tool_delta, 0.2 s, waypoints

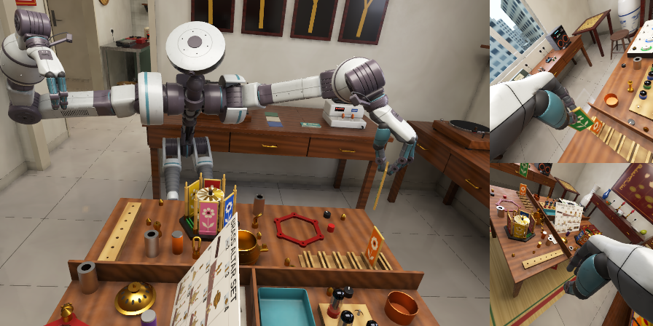R -584 321 998, 0 100 0, 58 0 -81, 24, tips 21 35 153, 30 80 155, 6 81 154. L 430 364 778, 1 100 0, -88 1 48, 1, tips 21 -48 153, 30 -69 154, 6 -69 153. Base. Camera 1475, 4 44 90, 100 -8 0

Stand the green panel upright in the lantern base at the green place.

R501501501500500499501t501499500i500500500m500500500 L526610449499501554499t500488496i500507497m500506497 B500500500
